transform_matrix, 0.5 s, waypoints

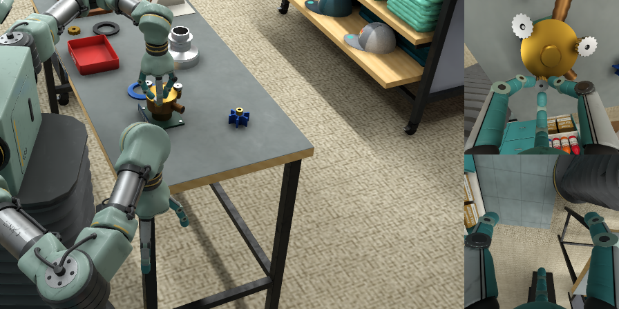R 386 -235 190, 0 0 -100, 0 100 0, 142, tips 0 -82 147, 71 41 147, -71 41 147. L 369 366 111, 0 0 -100, 78 62 0, 25, tips 0 20 146, 17 -10 146, -18 -10 146. Base. Camera 478 -1132 1162, 6 76 -64, 100 -3 5
right matrix: -1.000 0.000 -0.002 0.386 0.000 1.000 0.000 -0.235 0.002 0.000 -1.000 0.190; gripper: 0.142; thumb: 0.000 -0.082 0.147; index: 0.071 0.041 0.147; middle: -0.071 0.041 0.147
left matrix: -0.622 0.783 0.003 0.369 0.783 0.622 -0.001 0.366 -0.002 0.002 -1.000 0.111; gripper: 0.025; thumb: 0.000 0.020 0.146; index: 0.017 -0.010 0.146; middle: -0.018 -0.010 0.146
base: 0.000 0.000 0.000

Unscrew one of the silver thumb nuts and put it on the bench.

right matrix: -1.000 0.000 -0.001 0.386 0.000 1.000 0.001 -0.235 0.001 0.001 -1.000 0.190
left matrix: 0.616 0.788 0.006 0.369 0.788 -0.616 0.001 0.366 0.004 0.004 -1.000 0.111; gripper: 0.024; index: 0.016 -0.009 0.146
